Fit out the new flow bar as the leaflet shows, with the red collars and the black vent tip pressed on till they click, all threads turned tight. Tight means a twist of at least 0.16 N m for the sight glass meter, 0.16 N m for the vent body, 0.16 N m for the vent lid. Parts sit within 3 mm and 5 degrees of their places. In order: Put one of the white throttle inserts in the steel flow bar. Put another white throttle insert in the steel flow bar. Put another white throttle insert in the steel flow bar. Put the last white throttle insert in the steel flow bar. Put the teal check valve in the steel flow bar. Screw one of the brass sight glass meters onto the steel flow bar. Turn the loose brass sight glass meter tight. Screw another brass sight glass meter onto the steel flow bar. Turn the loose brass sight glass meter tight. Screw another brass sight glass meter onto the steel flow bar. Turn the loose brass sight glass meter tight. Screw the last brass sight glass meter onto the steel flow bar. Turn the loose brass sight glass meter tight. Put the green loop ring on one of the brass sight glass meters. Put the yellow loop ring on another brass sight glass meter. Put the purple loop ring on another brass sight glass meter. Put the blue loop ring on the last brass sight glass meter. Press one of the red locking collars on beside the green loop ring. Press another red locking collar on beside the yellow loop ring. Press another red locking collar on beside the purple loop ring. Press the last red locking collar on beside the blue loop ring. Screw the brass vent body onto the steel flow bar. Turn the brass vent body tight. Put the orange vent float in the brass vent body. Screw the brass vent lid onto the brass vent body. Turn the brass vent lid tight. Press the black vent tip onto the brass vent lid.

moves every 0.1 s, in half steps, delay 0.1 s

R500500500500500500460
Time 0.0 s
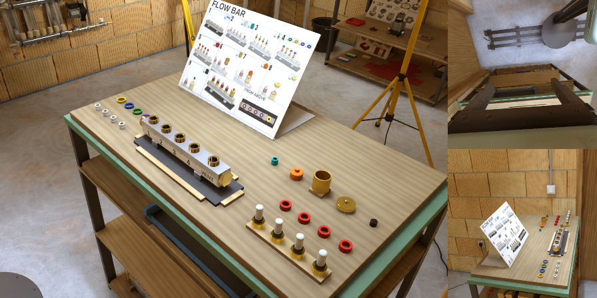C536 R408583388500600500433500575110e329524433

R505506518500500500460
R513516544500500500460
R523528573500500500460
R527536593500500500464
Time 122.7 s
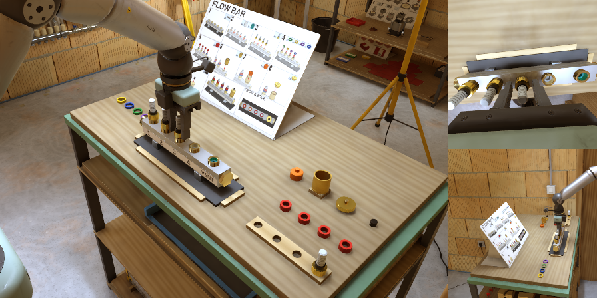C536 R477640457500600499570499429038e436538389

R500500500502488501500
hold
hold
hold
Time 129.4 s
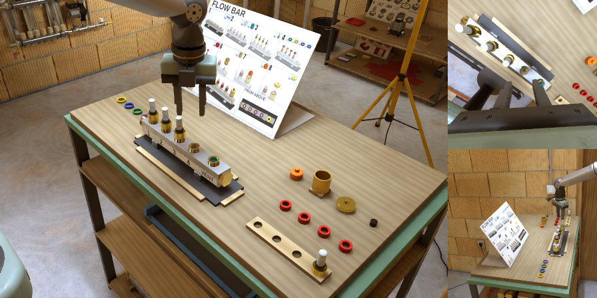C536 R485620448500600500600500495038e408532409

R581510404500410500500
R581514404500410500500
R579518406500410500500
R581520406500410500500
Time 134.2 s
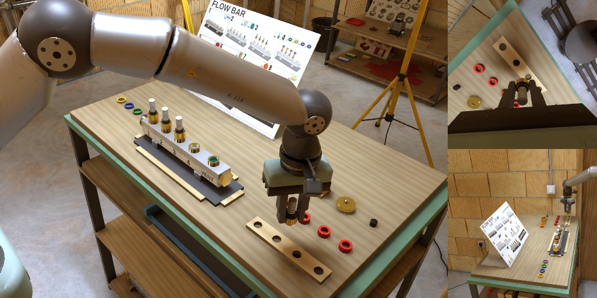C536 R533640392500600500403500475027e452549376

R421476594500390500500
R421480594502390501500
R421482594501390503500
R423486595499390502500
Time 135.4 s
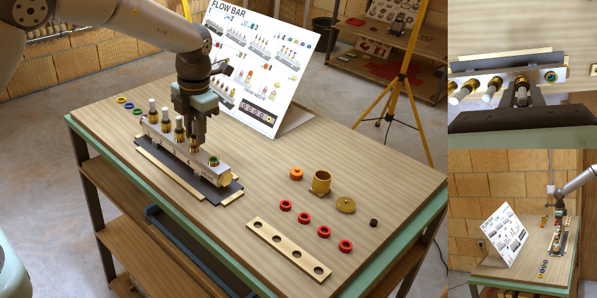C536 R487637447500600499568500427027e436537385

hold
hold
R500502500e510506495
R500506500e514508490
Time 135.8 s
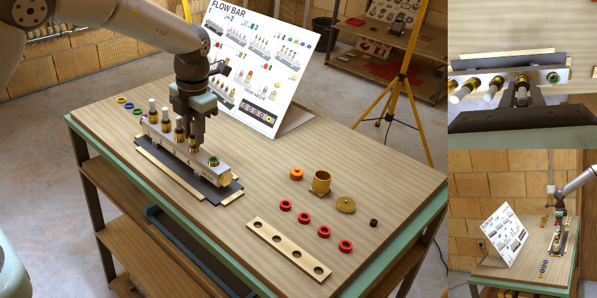C536 R487637447500600500569500428027e436537385

R501508498e513508492
R500506500e510506495
R500506500e509504499
R500506500
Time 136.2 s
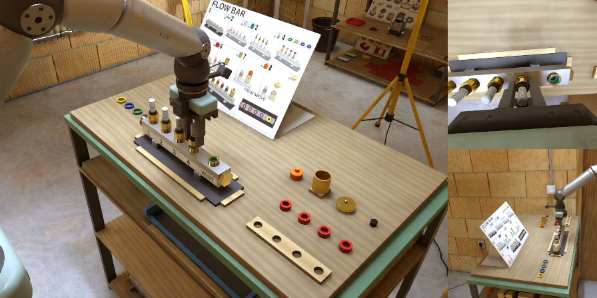C536 R487639447500600500569500427027e439539383

R502506501500500500500
R500506500
R500508500
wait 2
R502508501500548500500
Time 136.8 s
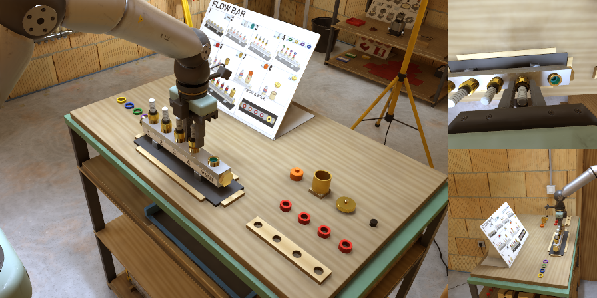C536 R487639447500600500569500427027e440539383

R502508501500596500500
R500508500500614500500
R500508500500616500500
R501508498498616499500
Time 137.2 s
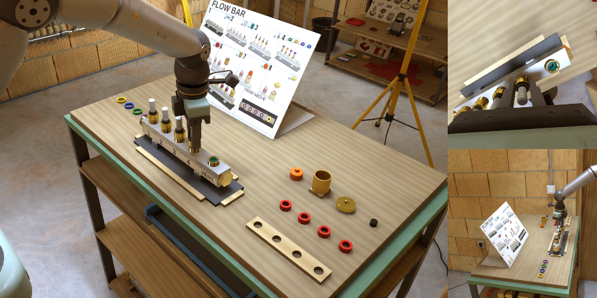C536 R487639447500600500519500402027e436537386

R501508498498616499500
R501506498500616500500
R501506498500616500500
R501506498498616499500
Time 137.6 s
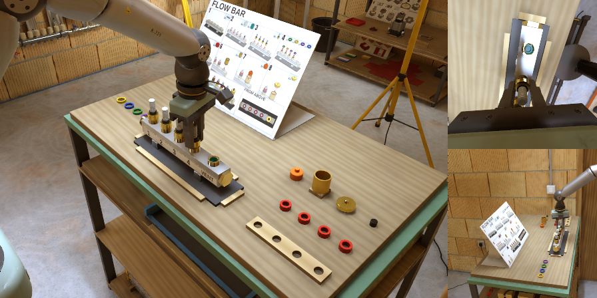C536 R487640447500600500438500422027e432536391

R501506498498616499500
R499506497500616500500
R499506497500616500500
R499506497498616499500
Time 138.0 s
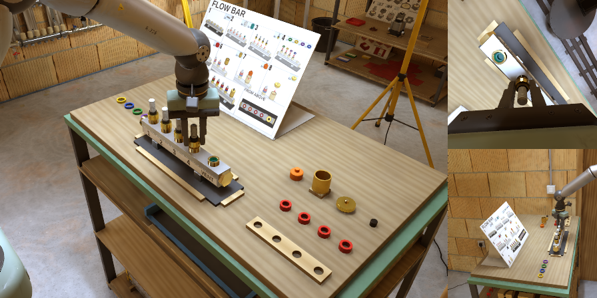C536 R487640447500600500400500497027e428535396

R498506499498616499500
R498506499500616500500
R498506499500616500500
R498506499498616499500
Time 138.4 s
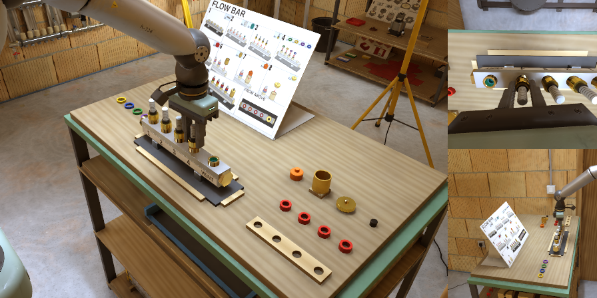C536 R487640447500600500433500574027e424535401

R498506499497616501500
R498506499500614500500
R498506499500616500500
R498506499499616502500
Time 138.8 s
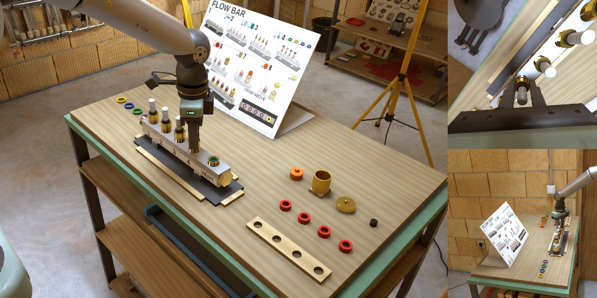C536 R487640447500600500513500599027e421535405

R499506502500616500500
R499504502500616500500
R499504502500616500500
R500504500500616500500
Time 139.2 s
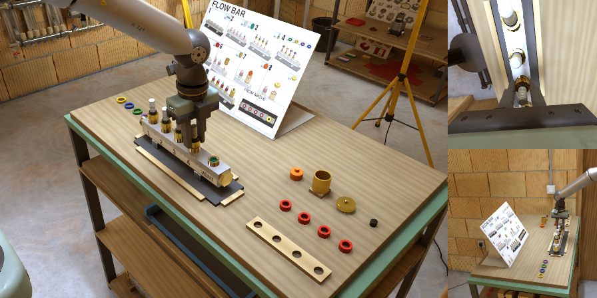C536 R487640447500600500584500554027e417536411

R500504500500616500500
R500504500500616500500
R500504500500612500500
R500504500500600500500
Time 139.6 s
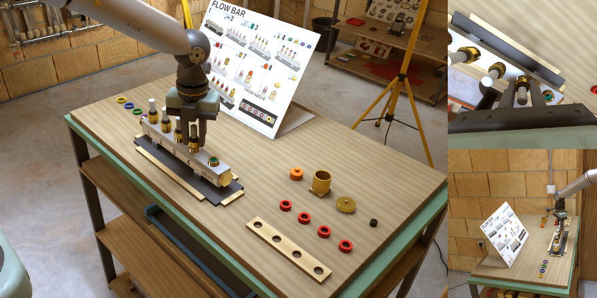C536 R487640447500600500596500471027e414538416

R502504501500586500500
R502504501500564500500
R502504501500542500500
R502504501500522500500
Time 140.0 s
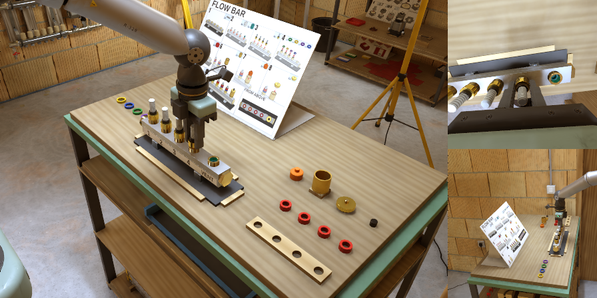C536 R487640447500600500560500420027e411540421

hold
hold
R500500500
hold
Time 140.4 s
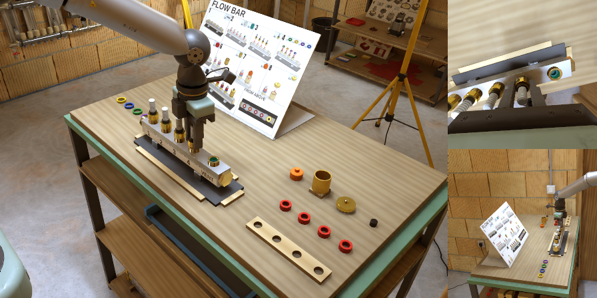C536 R487640447500600500552500415027e410540422

hold
hold
R500500500500500500511
hold
hold
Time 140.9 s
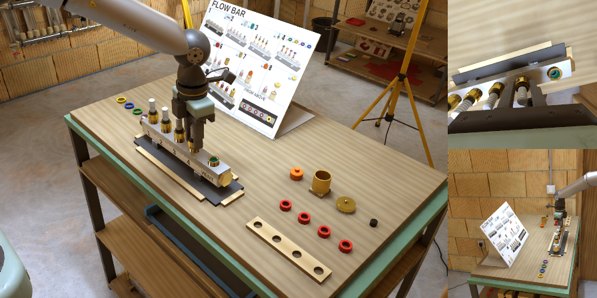C536 R487640447500600500552500415038e410540422

hold
R500500500500498500500
R500502500500462500500
R502504501500416500500
R502502501500392500500
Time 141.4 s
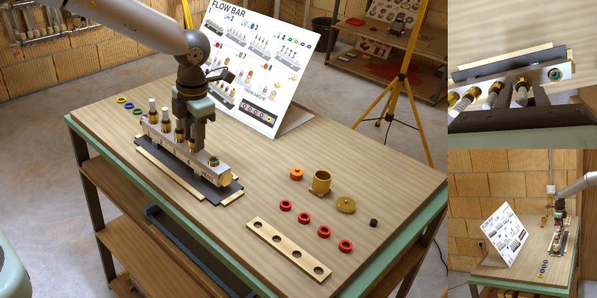C536 R487640447500600500562500421038e411540421

R500500500500388500500
R500500500500386500500
R500500500499386502500
R500500500499386502500
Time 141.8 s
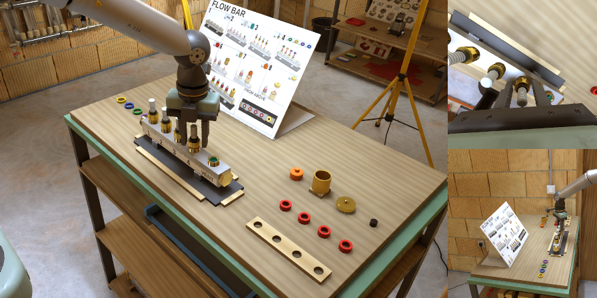C536 R487640447500600500600500493038e415537415

R500500500500386500500
R500500500502386501500
R500500500502386501500
R500500500500386500500
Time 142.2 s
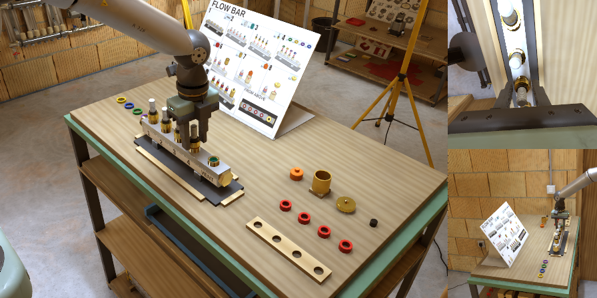C536 R487640447500600500570500572038e419536409

R498500499500386500500
R500500500499386502500
R500500500499386502500
R500500500500386500500
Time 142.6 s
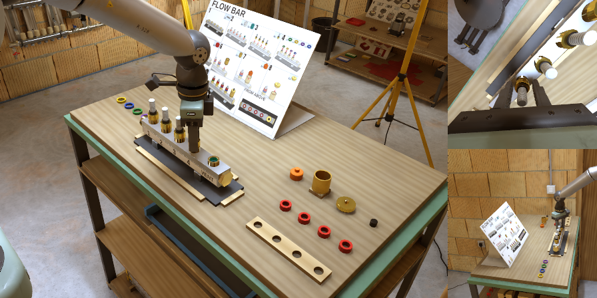C536 R487640447500600500490500600038e422535404

R500500500500386500500
R500500500500386500500
R500500500500388500500
R500500500500388500500
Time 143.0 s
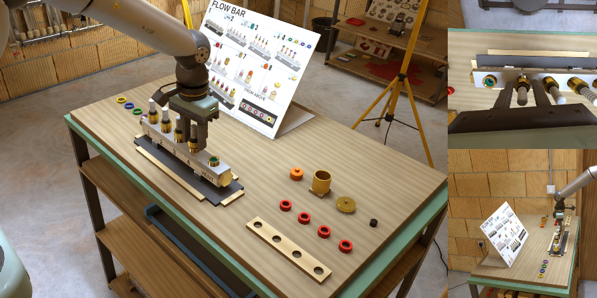C536 R487640447500600500418500557038e426535400

R500500500499386502500
R500502500499386502500
R500500500500386500500
R500500500500386500500
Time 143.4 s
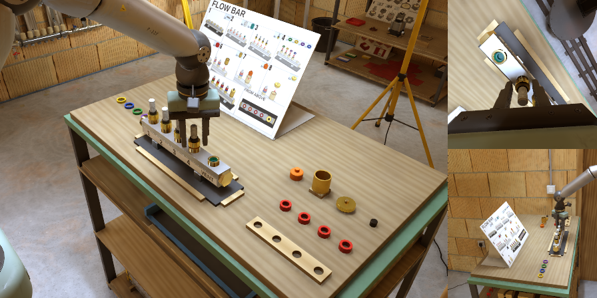C536 R487640447500600499403500475038e430536395

R500500500500386500500
R500500500501386503500
R500500500501386503500
R502500501500386500500
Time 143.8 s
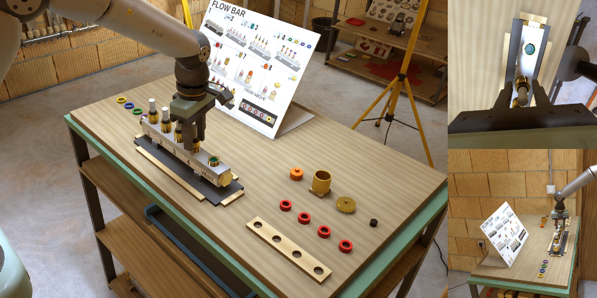C536 R487640447500600499457499410038e434536390

R500500500500388500500
R498500499500398500500
R500500500502412501500
R500500500502434501500
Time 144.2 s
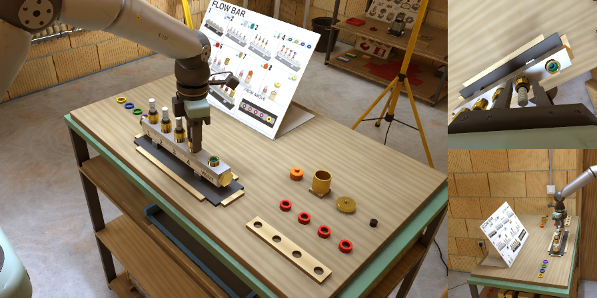C536 R487640447500600499538499407038e438538385

R500500500500456500500
R500502500500476500500
hold
hold
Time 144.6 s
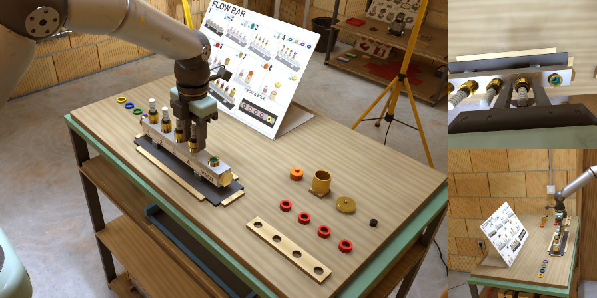C536 R487640447500600500569500427038e440539383

hold
R500500500500500500462
hold
hold
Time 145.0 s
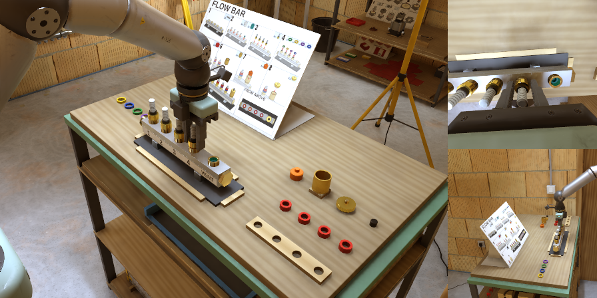C536 R487641447500600500569500428027e440539383

hold
R500500500500504500500
R500500500500540500500
R500500500500584500500
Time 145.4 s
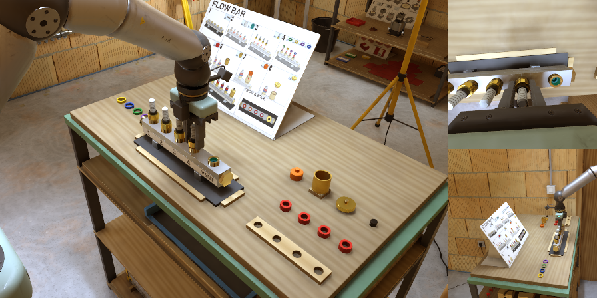C536 R487641447500600500565500424026e440539383

R500500500500608500500
R500500500498614499500
R500498500498614499500
R500498500500614500500
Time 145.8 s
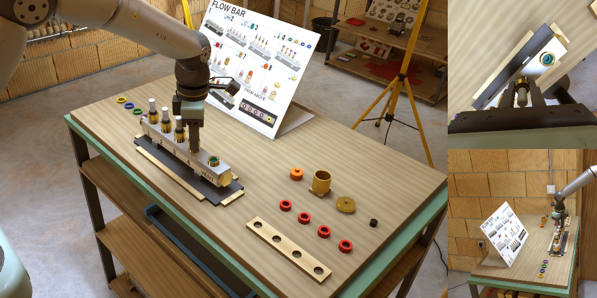C536 R487641447500600500490500400026e436537387

R500498500500614500500
R500498500498614499500
R500498500498614499500
R499498502498614499500
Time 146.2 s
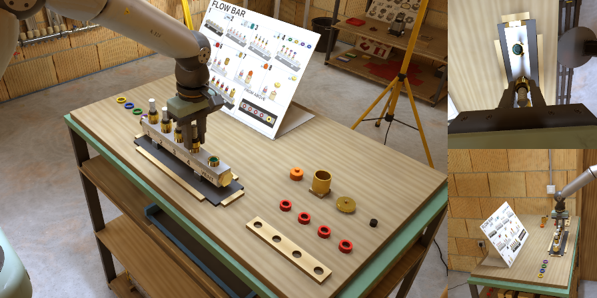C536 R487641447500600500418500443026e432536392

R499498502498612499500
R501498503500614500500
R501498503500614500500
R501498503498614499500
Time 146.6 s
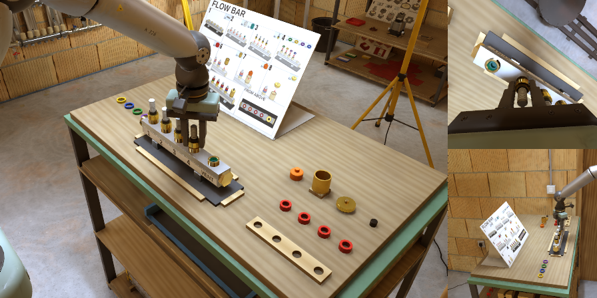C536 R487641447500600500401500515026e428535397

R501498503500614500500
R502498501500614500500
R502498501500614500500
R502498501500614500500
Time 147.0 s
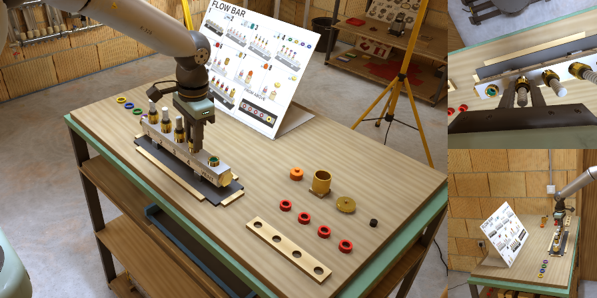C536 R486641447499600500457500590026e424535402

R502498501498614499500
R502498501498614499500
R502496501498614499500
R502496501498614499500
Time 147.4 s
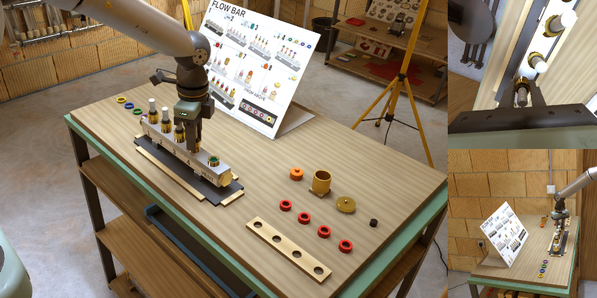C536 R486641447499600500541500591026e421536407

R503496499498614499500
R503496499498614499500
R503496499498614499500
R503496499498614499500
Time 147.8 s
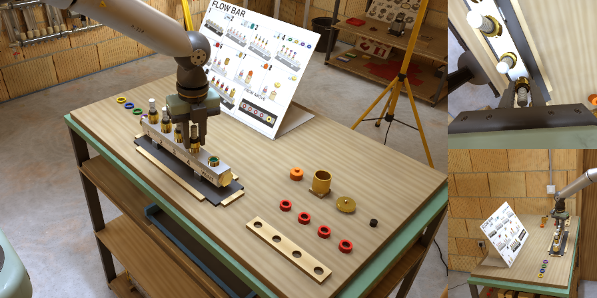C536 R487641448500600500592500538026e417537412

R501496498498614499500
R501496498498612499500
R501496498498602499500
R500496500497588501500
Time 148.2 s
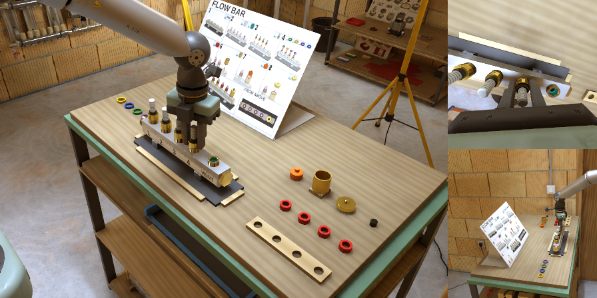C536 R487641448500600500584500446026e413538418

R500496500497566501500
R500496500498544499500
R500496500500524500500
hold
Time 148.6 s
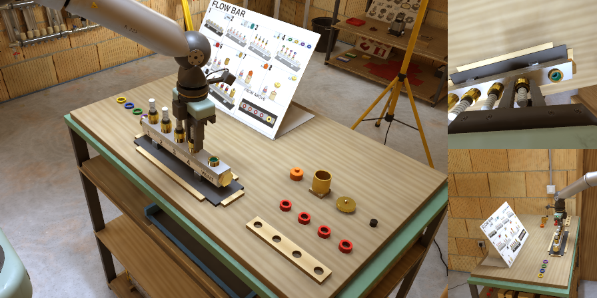C536 R487641447500600500553500415026e411540422

hold
R500496500500500500512
hold
hold
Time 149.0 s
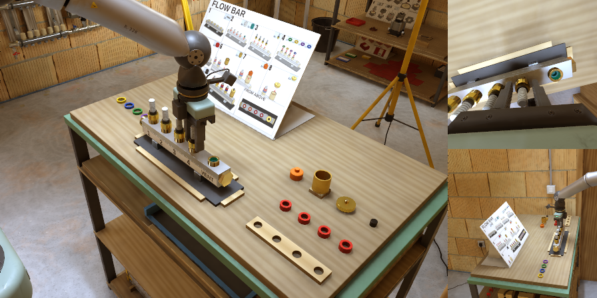C536 R487641448500600500551500414037e411541422

hold
R500500500500496500500
R500500500500460500500
R501500498500416500500
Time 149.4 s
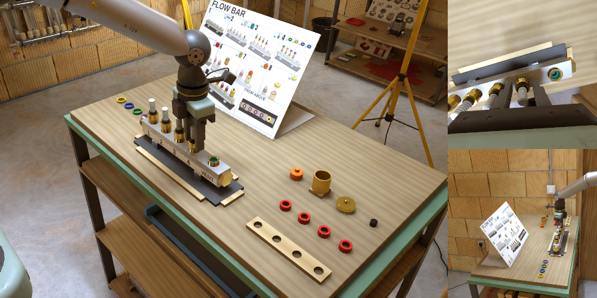C536 R487640448500600500556500417038e411540422

R500500500500392500500
R500500500500386500500
R500500500500386500500
R498500499499386502500
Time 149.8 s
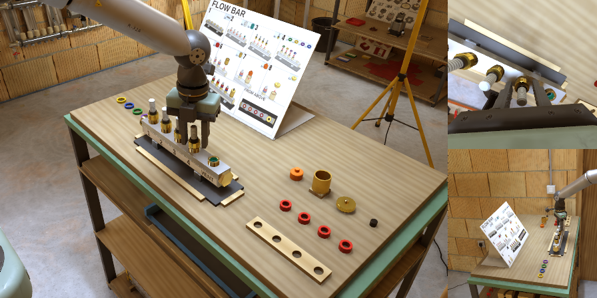C536 R487640447500600500599500483038e414538416

R498500499499386502500
R500500500500386500500
R500500500502388501500
R500500500501388503500
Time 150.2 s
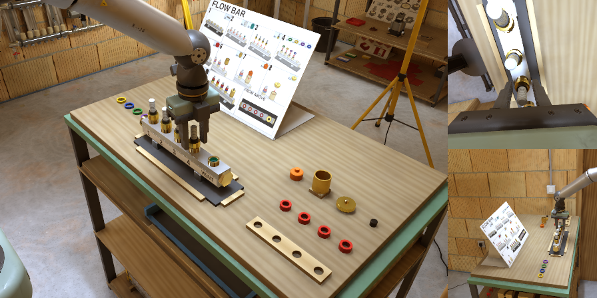C536 R487640447500600499577500564038e418536411

R502500501500386500500
R500500500500386500500
R498500499500386500500
R500500500500386500500
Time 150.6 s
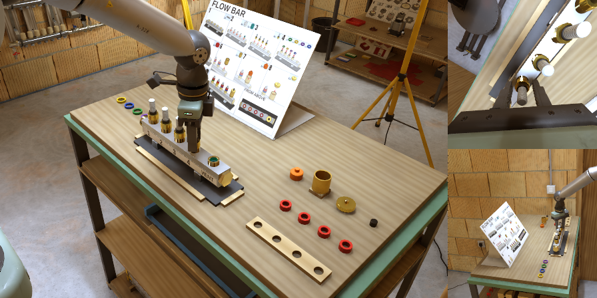C536 R487641447500600500501500600038e422535405

R500498500499386502500
R500500500499386502500
R500500500500386500500
R500500500500386500500
